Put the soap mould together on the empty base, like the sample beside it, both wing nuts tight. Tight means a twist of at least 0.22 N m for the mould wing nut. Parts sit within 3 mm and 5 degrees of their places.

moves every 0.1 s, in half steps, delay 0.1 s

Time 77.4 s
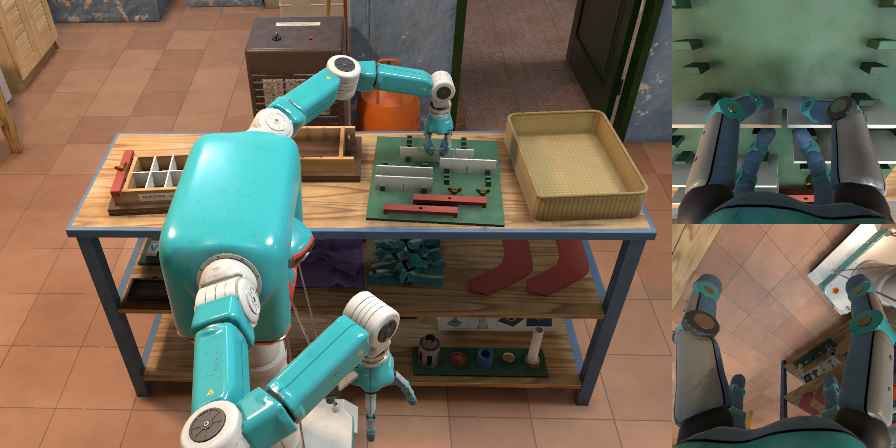C541 R497754428500600500507500600126t500427623i572500623m500572623r428500623e440716386 L561793675500600500580500560029t500522623i521500623m500479623r479500623e490724666

hold
Lt500495500i495500500m500505500r504500500
hold
Lt500495500i495500500m500506500r504500500
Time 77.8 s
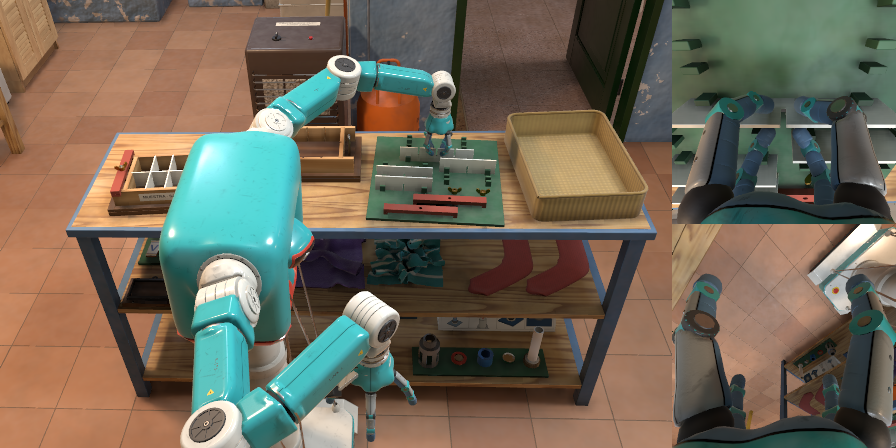C541 R497754428500600500507500600126t500427623i572500623m500572623r428500623e440716386 L561793675500600500580500560028t500521623i521500623m500479623r479500623e490724666

Lt500495500i494500500m500506500r505500500
Lt500495500i495500500m500506500
Lt500495500i494500500m500506500r505500500
Lt500495500i494500499m500506499r505500500
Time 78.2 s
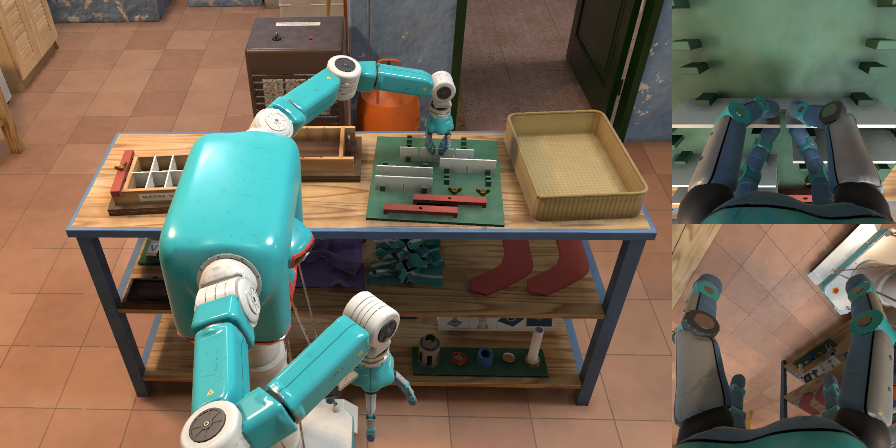C541 R497754428500600500507500600126t500427623i572500623m500572623r428500623e440716386 L561793675500600500580500560014t500514623i515500624m500486624r484500623e490724666

Lt500495500i494500499m500506499r505500500
Li494500500m500501499r505500500
Lt500501500i499500500r505500500
Lt500494497i492500496m500510495r507500496
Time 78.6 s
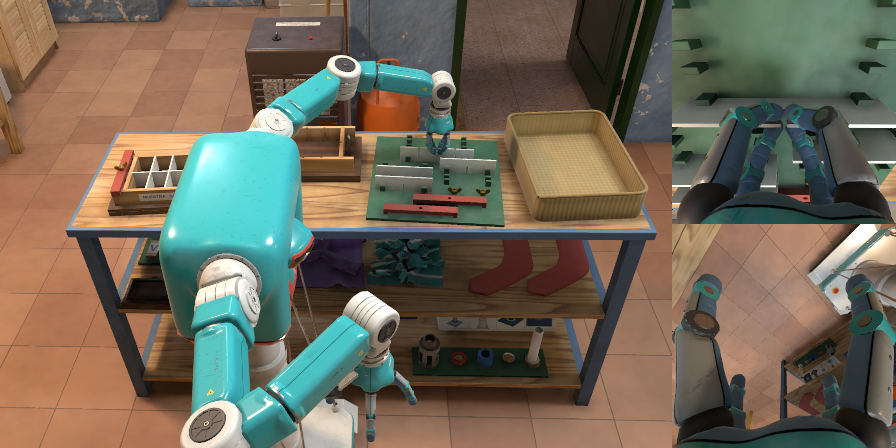C541 R497754428500600500507500600126t500427623i572500623m500572623r428500623e440716386 L561793675500600500580500560008t500510624i510500624m500489624r489500624e490724666

Lt500484490i478500485m500524485r521500486
Lt500476483i468500473m500534473r531500474
Lt500475481i466500469m500534470r532500472
L498488500
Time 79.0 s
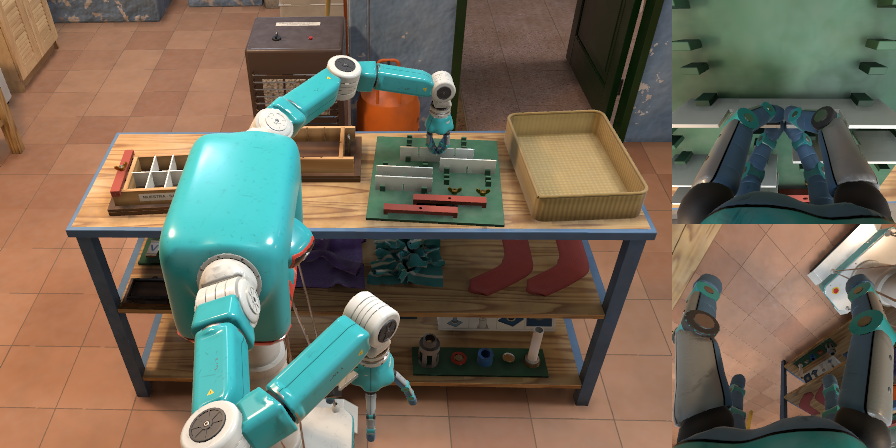C541 R497754428500600500507500600126t500427623i572500623m500572623r428500623e440716386 L561793675500600500580500560003t500508623i508500623m500492623r492500622e490724666

L498474500t500477482i467500470
L500458500
L500446500m500534471
L496428501
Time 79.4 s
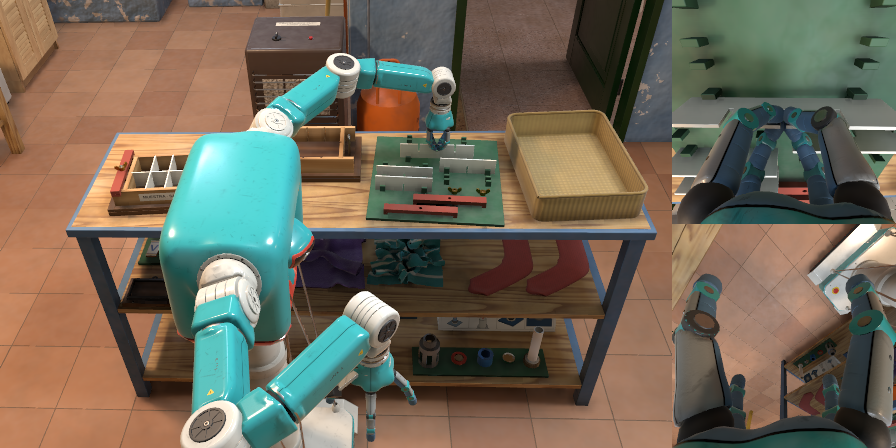C541 R497754428500600500507500600126t500427623i572500623m500572623r428500623e440716386 L561787674500600500580500560002t500507622i508500623m500492623r492500622e490721667

L491408502
L472404504498498500500
L442418509498496500500
L414444514500494500500
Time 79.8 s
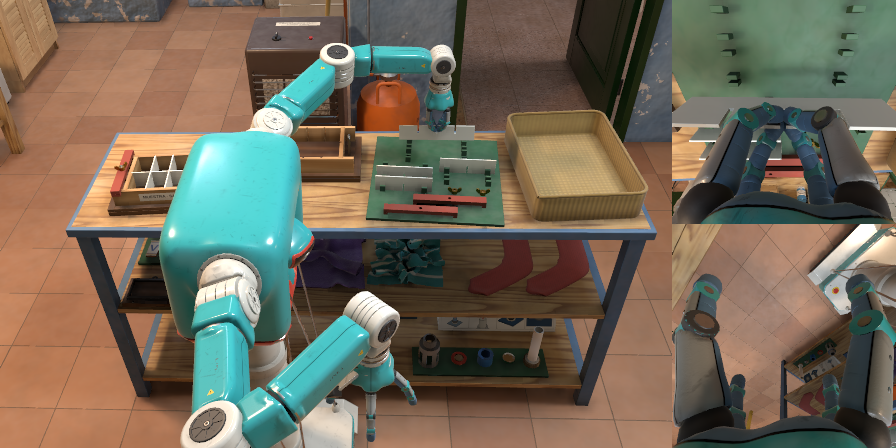C541 R497754428500600500507500600126t500427623i572500623m500572623r428500623e440716386 L557769675501600500579500561002t500507622i508500623m500492623r492500622e482712671

L396472514500494500500
L391490515500494500500
L391496515500494500500
L406496512500494500500
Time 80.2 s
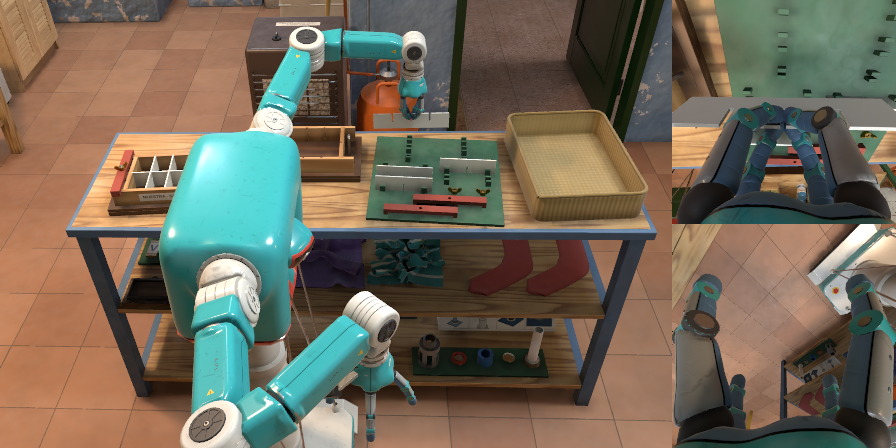C541 R497754428500600500507500600126t500427623i572500623m500572623r428500623e440716386 L538764678501600500577499564002t500507622i508500623m500492623r492500622e465706676

L432496510
L460498505498498501500
L483498502
hold
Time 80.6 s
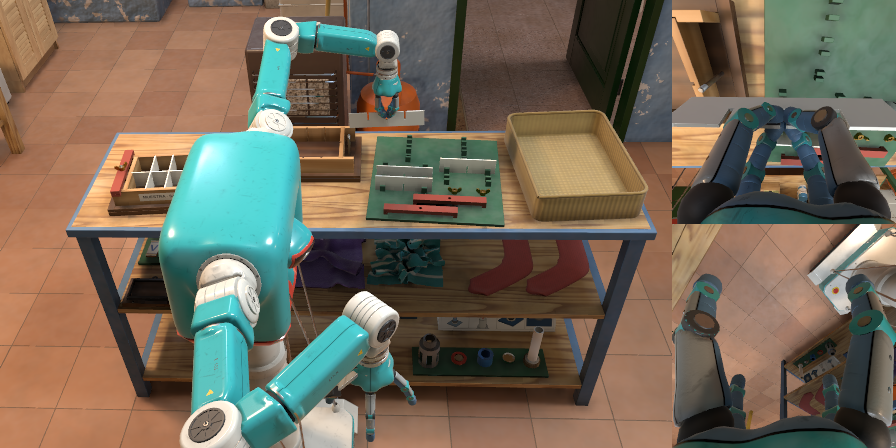C541 R497754428500600500507500600126t500427623i572500623m500572623r428500623e440716386 L523764680501600500575499567002t500507622i508500623m500492623r492500622e450700677

hold
L500498500
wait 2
L500498502
hold
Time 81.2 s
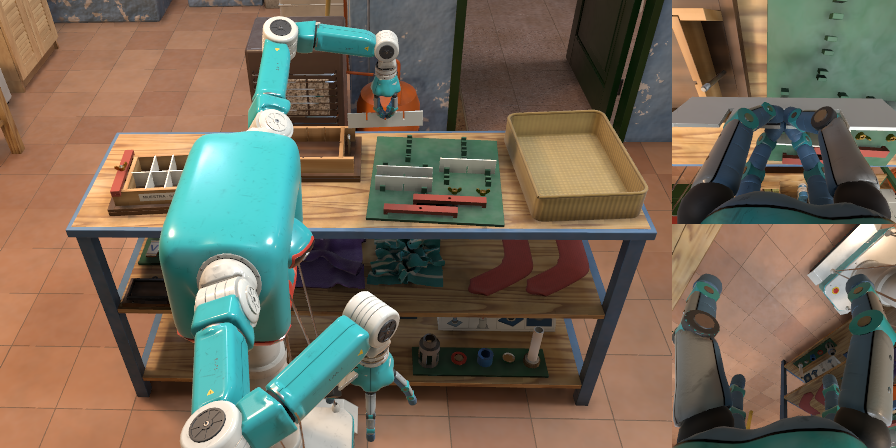C541 R497754428500600500507500600126t500427623i572500623m500572623r428500623e440716386 L522764681500600499575500567002t500507622i508500623m500492623r492500622e450700677

L500498500
Lt500478484i467499469m501534471r531499473
hold
hold
B493500500
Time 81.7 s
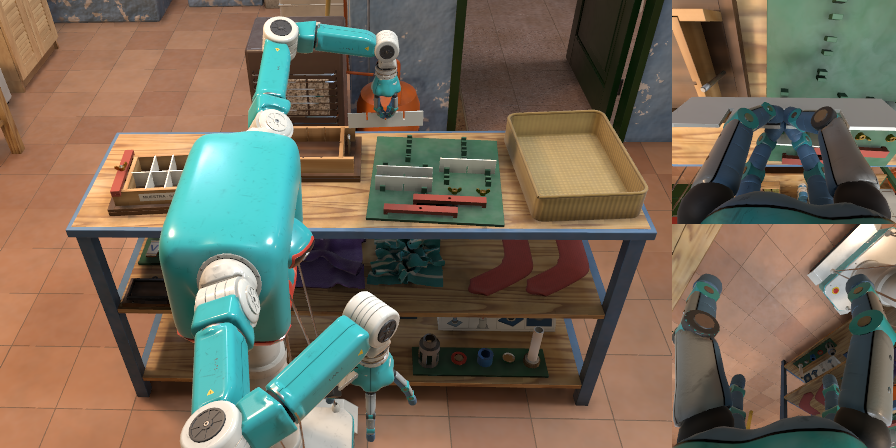C541 R497754428500600500507500600126t500427623i572500623m500572623r428500623e440716386 L522764681500600499575500567002t500507622i508500623m500492623r492500622e450700677

B481500500
L492496500500500498500 B469500500
B458500500
B449500500
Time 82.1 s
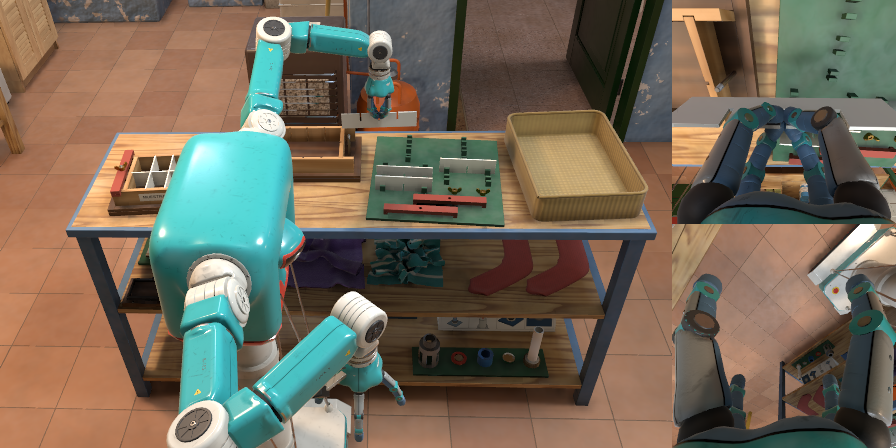C541 R490754429499600500507500600126t500427623i572500623m500572623r428500623e432716386 L515764681500600500575500566002t500507622i508500623m500492623r492500622e442700677

B443500500
B439500499
B437500499
B439500499
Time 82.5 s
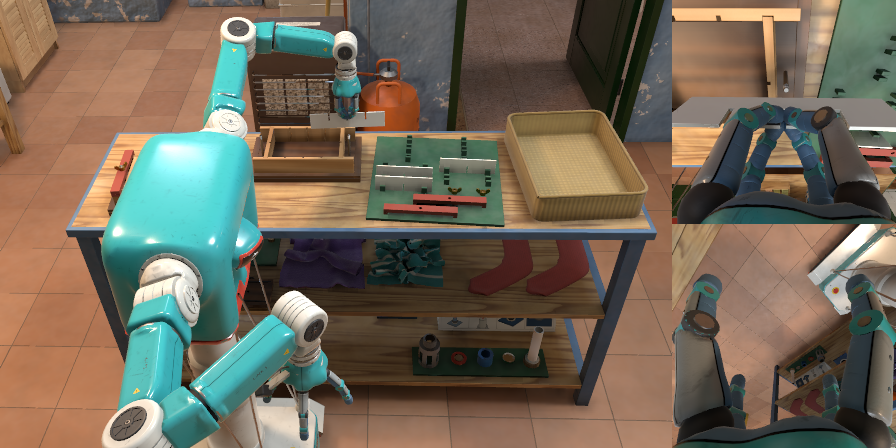C541 R462754430500600500507500600126t500427623i572500623m500572623r428500623e402716388 L487764683501600500575500566002t500507622i508500623m500492623r492500622e411700679

B446500499
B454500499
Li467499469m501534471r531499473 B464500499
Li467499469m501534471r531499473 B477500499
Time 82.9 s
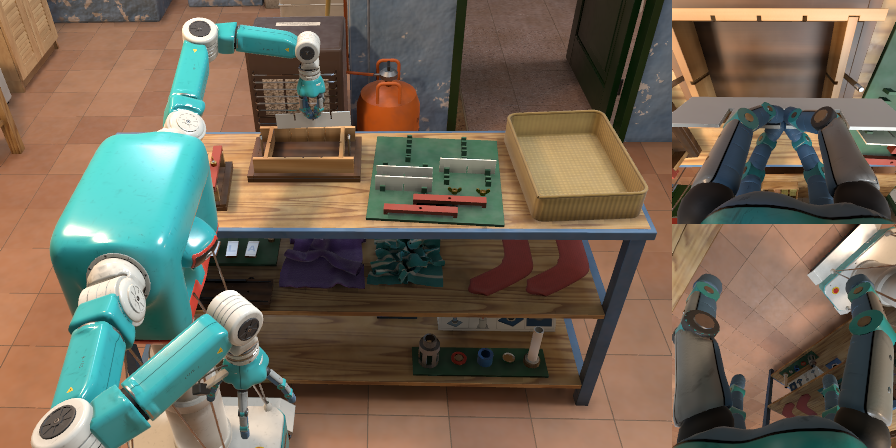C541 R442754432500600500507500600126t500427623i572500623m500572623r428500623e385716390 L467764684501600500575499567002t500507622i508500623m500492623r492500622e395700680

Li467499469m501534471r531499473
Li467499469m501534471r531499473
Li466499469m501534471r531499473
Li466499469m501534471r531499473
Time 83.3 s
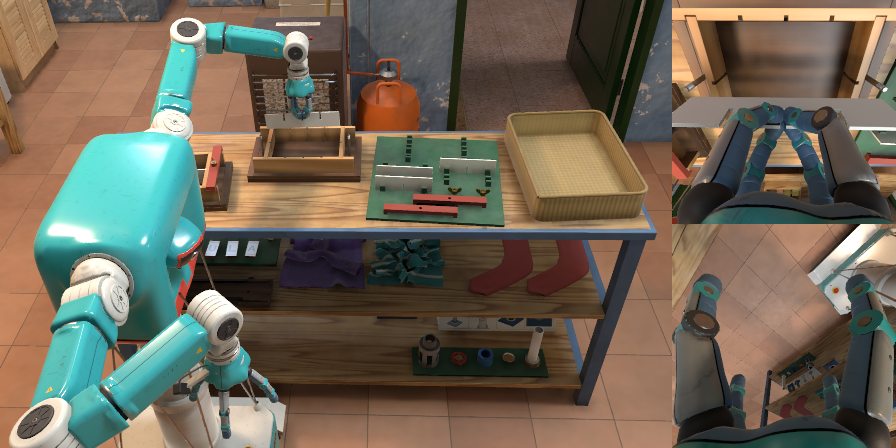C541 R436754432500600500507500600126t500427623i572500623m500572623r428500623e379716390 L462764684501600500575500566002t500507622i508500623m500492623r492500622e389700681

Lt501478484i466499469m501534471r531499473
Lt501478484i466499468m501534471r531499473
Lt501478484i466499468m501534471r531499473
Lt501478484i466499468m502534471r531499473
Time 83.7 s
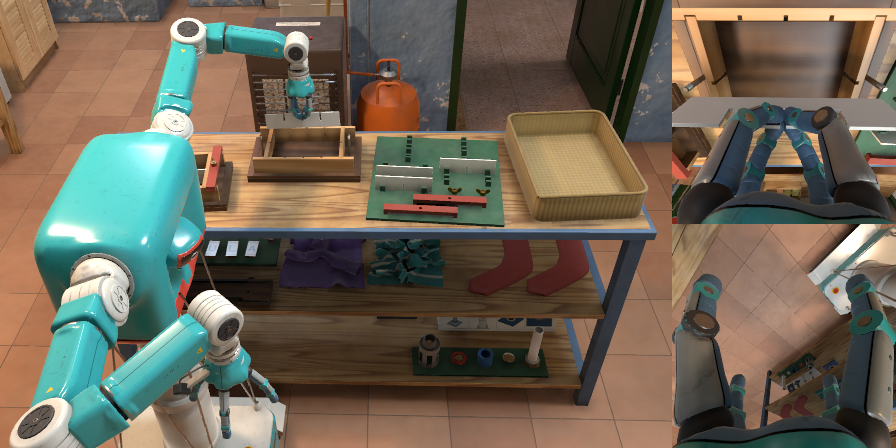C541 R436754432500600500507500600126t500427623i572500623m500572623r428500623e379716390 L461764684501600500575500566002t500507622i508500623m500492623r492500622e389700681

Lt501478484i466499468m502534471r531499473
Lt501478484i466499468m502534471r531499473
L500502500t501478484i466499468m502534471r531499473
L500520500498500500500t501478484i466499468m502534471r531499473
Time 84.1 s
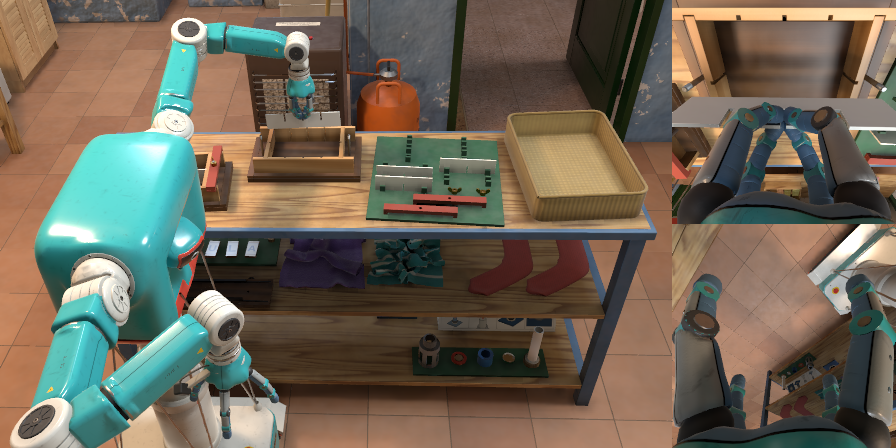C541 R436754432500600500507500600126t500427623i572500623m500572623r428500623e379716390 L462764684501600500575500566002t500507622i508500623m500492623r492500622e389700681

L500540500t501478484i466499468m502534471r531499473
L500548500498502500500t501478484i466499468m502534471r531499473
L500542500t501478484i466499468m502534471r531499473
L500524500t501478484i466499468m502534471r531499473
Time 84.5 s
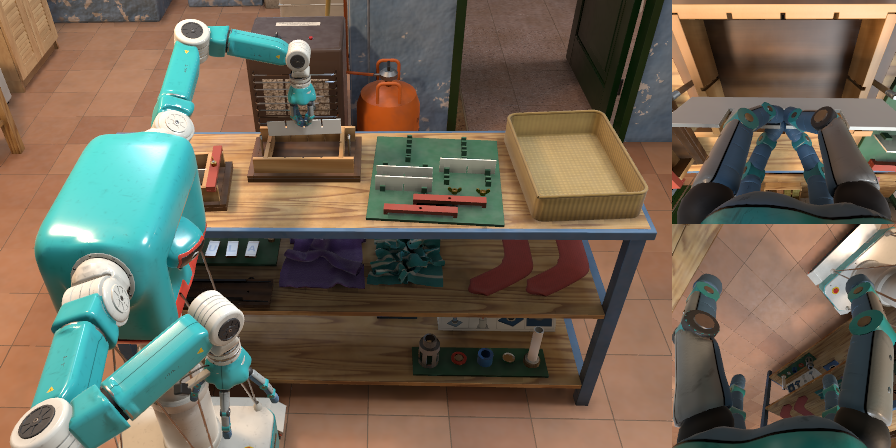C541 R436754432500600500507500600126t500427623i572500623m500572623r428500623e379716390 L462772684501600498575500566002t500507622i508500623m500492623r492500622e391701681

L500506500t501478484i466499468m502534471r531498473
Lt501478484i466499468m502534471r531498473
Lt501478484i466499468m502534471r531498473
Li466499468m502534471r531498473
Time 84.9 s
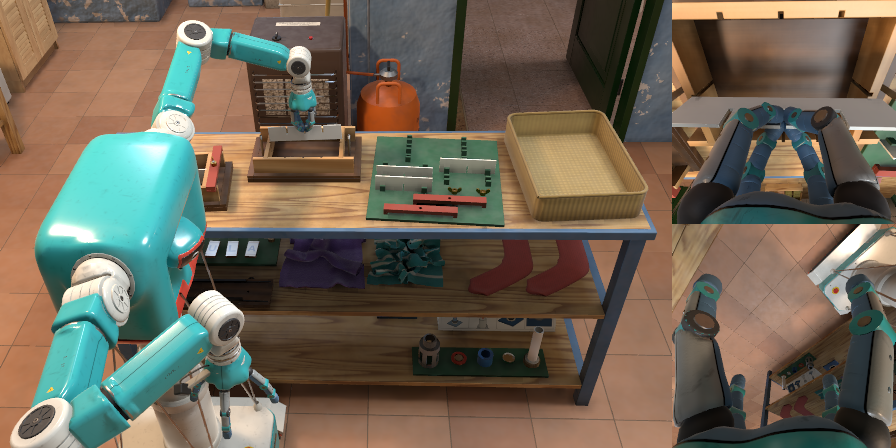C541 R436754432500600500508500600126t500427623i572500623m500572623r428500623e379716390 L462775684501600498575500566002t500507622i508500623m500492623r492500622e391702681

Li466499468m502534471r531498473
Lt501478485i466499468m502534471r531498473
L496496499t501478485i466498468m502534471r531498473
Lt501478484i466498467m502533471r531498472
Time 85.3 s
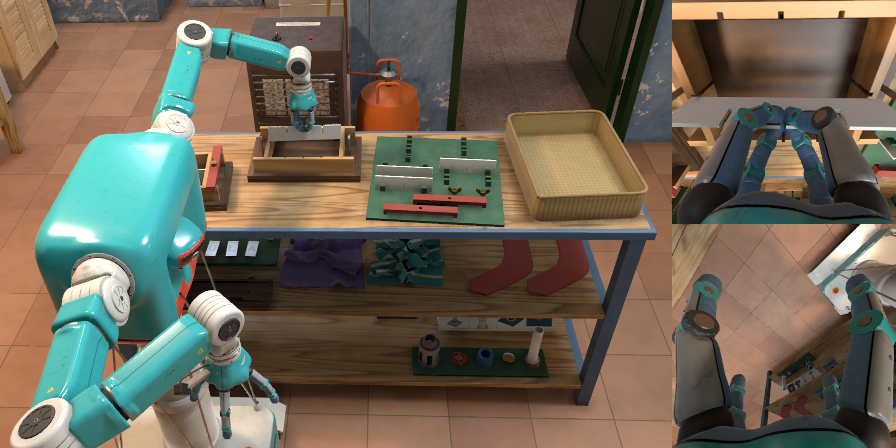C541 R436754432500600500508500600126t500427623i572500623m500572623r428500623e379716390 L462775684501600498575500566002t500507622i508500623m500492623r492500622e391702681

Lt501478484i466498468m502533471r531498473
L500498500t501478484i466498468m502533471r531498473
Lt501478484i466498467m502533471r531498473
L500500502t501478484i466498467m502533471r531498473
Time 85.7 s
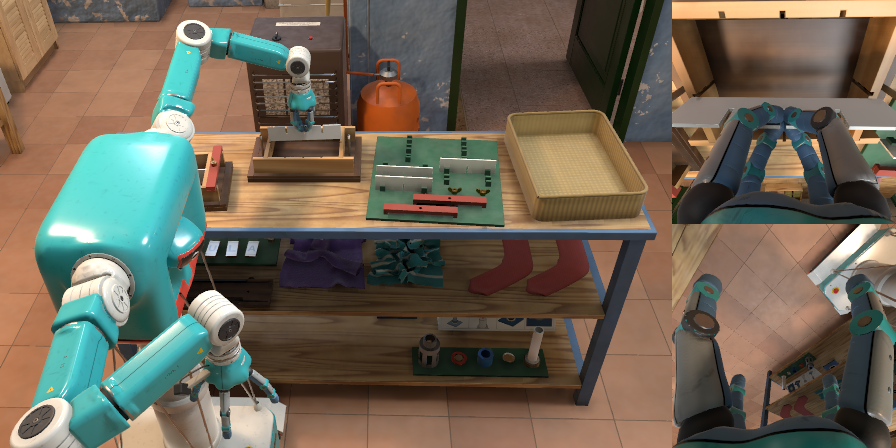C541 R436754432500600500508500600126t500427623i572500623m500572623r428500623e379716390 L462775684501600498575500566002t500507622i508500623m500492623r492500622e391702681

L500502502500498500500t501478484i466498467m502533471r531498473
L500506500t501478484i466498467m502533471r531498473
L500508500t501478484i466498467m502533471r531498473
L498506500t501478484i466498467m502533471r531498473
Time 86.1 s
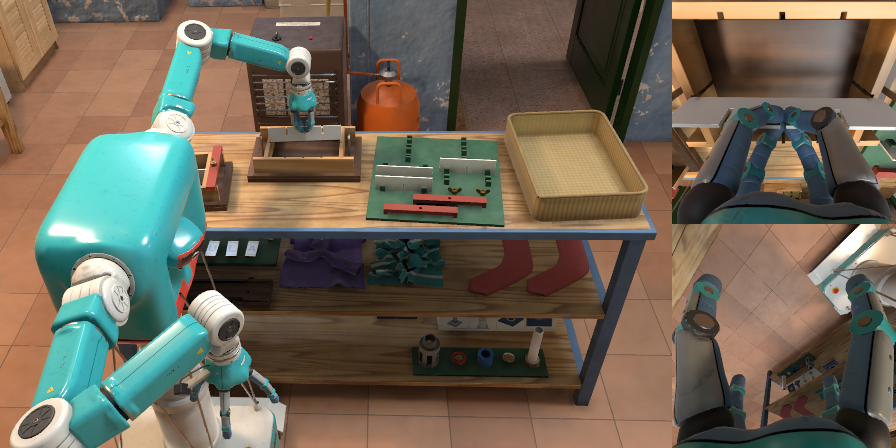C541 R436754432500600500508500600126t500427623i572500623m500572623r428500623e379716390 L462776684501600498575500566002t500507622i508500623m500492623r492500622e392702681

L494502501t501478484i466498467m502533471r531498473
L496500501500500502500t501478484i466498467m502533471r531498473
L500502500499500504500t501478484i466498467m502533471r531498473
L502506499501500506500t501478484i466498467m502533471r531498473
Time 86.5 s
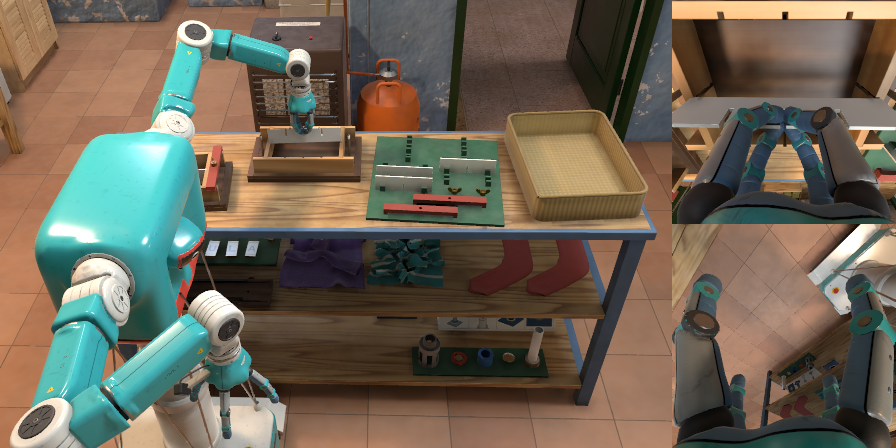C541 R436754432500600500508500600126t500427623i572500623m500572623r428500623e379716390 L461777684500600498575501566002t500507622i508500623m500492623r492500622e392703681

L502506500t501478484i466498467m502533471r531498473
L502504500500500502500t501479484i466498467m502533471r531498473
L500500500t501479484i466498467m502533471r531498473
Lt501479484i466498467m502533471r531498473
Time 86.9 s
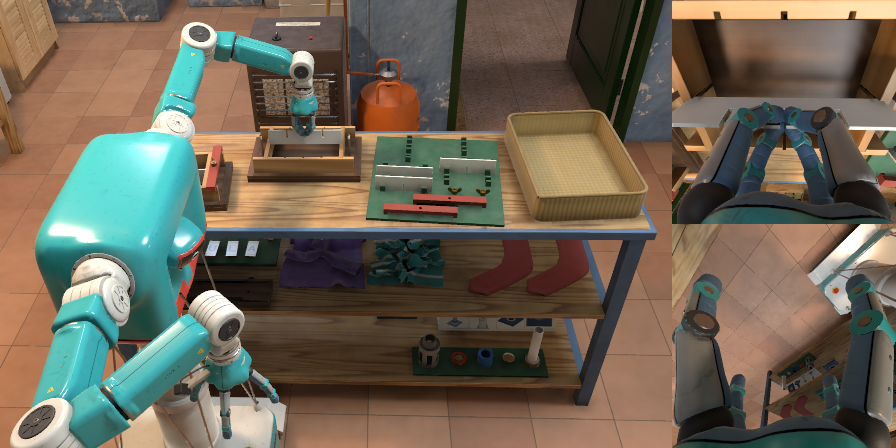C541 R436754432500600500508500600126t500427623i572500623m500572623r428500623e379716390 L462779684497600498575503566002t500507622i508500623m500492623r492500622e394704681

Lt501479484i466498467m502533471r531498473
Lt501479485i466498467m502533471r531498473
L498504500t501479485i466498467m502533471r531498473
L498516500t501479484i466498466m502533471r531498473
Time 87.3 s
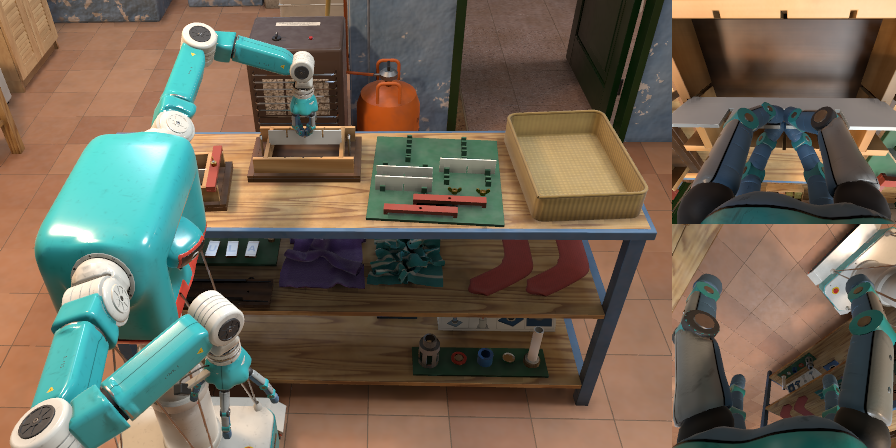C541 R436754432500600500508500600126t500427623i572500623m500572623r428500623e379716390 L462779684497600498575503566002t500507622i508500623m500492623r492500622e394704681

L500530500t501479484i466498466m502533471r531498473
L500538500t501479484i466498466m502533471r531498473
L500538500t501479484i466498466m502533471r531498473
L498530500t501479485i466498467m502533471r531498473
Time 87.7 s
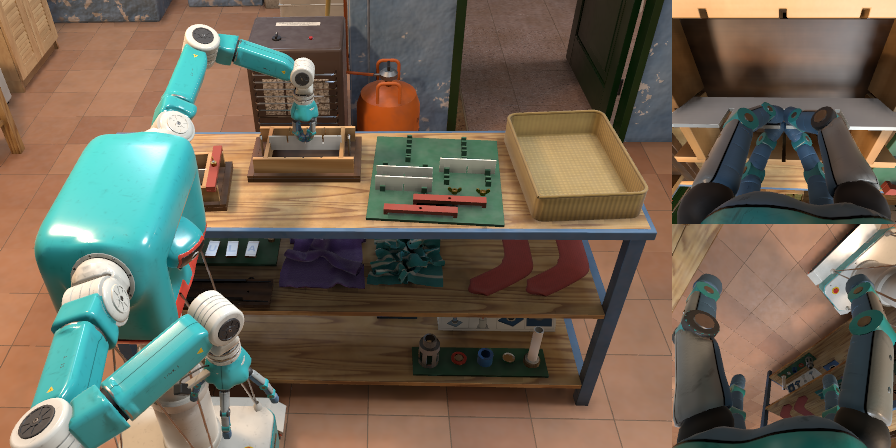C541 R436754432500600500508500600126t500427623i572500623m500572623r428500623e379716390 L462785684497600498575503566002t500507622i508500623m500492623r492500622e396706682

L498518500t501479485i466498466m502533471r531498473
L498506500t501479485i466498466m502533471r531498473
Lt501479485i466498466m502533471r531498473
Lt501479485i466498466m502533471r531498473
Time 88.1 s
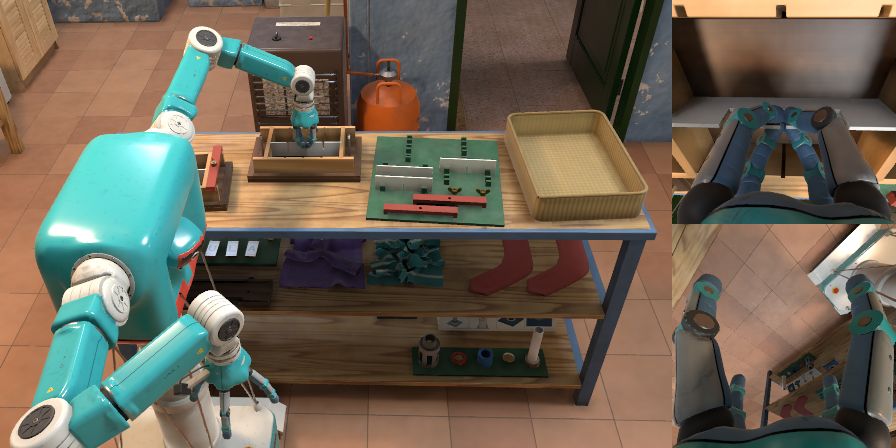C541 R436754432500600500508500600126t500427623i572500623m500572623r428500623e379716390 L462790684498600498575503566002t500507622i508500623m500492623r492500622e397707682

Lt501479485i466498466m502533471r531498473
Lt501489494i480499486m502519488r518499489
Lt500500499i499500500m500501500r501500500
Lt500501500i501500500m500499500r499500500
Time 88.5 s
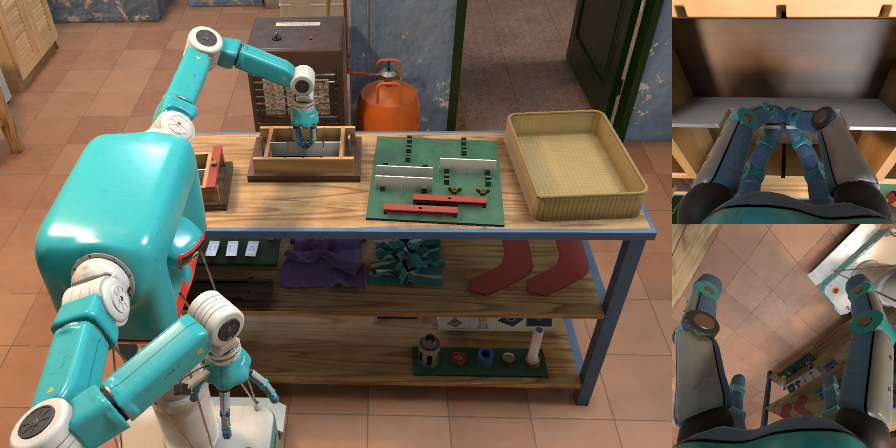C541 R436754432500600500508500600126t500427623i572500623m500572623r428500623e379716390 L462790684498600498575503566003t500508623i508500623m500492623r491500622e397707682

Lt500502500i503500500m500497500r497500500
Lt500503499i503500499m500497499r497500499
Lt500508500i509500500m500491500r492500500
Lt500513500i513500500m500487500r487500500
